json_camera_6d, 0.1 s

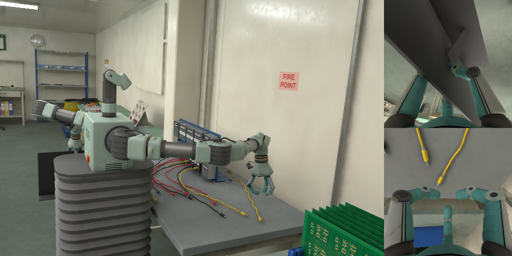R 321 298 1437, 7 99 12, 100 -7 -1, 34, tips 0 -25 133, 22 12 133, -21 12 133. L -750 197 2039, -18 90 39, 42 43 -80, 0, tips 0 7 146, 5 -6 146, -4 -6 145. Base. Camera 650, 6 -98 -18
{"right": {"position": [0.321, 0.298, 1.437], "rotation": [0.005, -0.116, 0.993, 0.997, -0.071, -0.013], "gripper": 0.034, "thumb": [0.000, -0.025, 0.133], "index": [0.022, 0.012, 0.133], "middle": [-0.021, 0.012, 0.133]}, "left": {"position": [-0.750, 0.197, 2.039], "rotation": [0.889, -0.025, 0.456, 0.422, 0.427, -0.799], "gripper": 0.000, "thumb": [0.000, 0.007, 0.146], "index": [0.005, -0.006, 0.146], "middle": [-0.004, -0.006, 0.145]}, "base": [0.000, 0.000, 0.000]}

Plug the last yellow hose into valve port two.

{"right": {"position": [0.321, 0.340, 1.447], "rotation": [0.003, -0.117, 0.993, 0.997, -0.070, -0.012], "gripper": 0.034, "thumb": [0.000, -0.025, 0.133], "index": [0.022, 0.012, 0.133], "middle": [-0.022, 0.012, 0.133]}, "left": {"position": [-0.749, 0.194, 2.038], "rotation": [0.889, -0.025, 0.456, 0.422, 0.430, -0.798], "gripper": 0.058, "thumb": [0.000, -0.031, 0.114], "index": [-0.035, 0.020, 0.097], "middle": [0.034, 0.020, 0.099]}, "base": [0.000, 0.000, 0.000]}
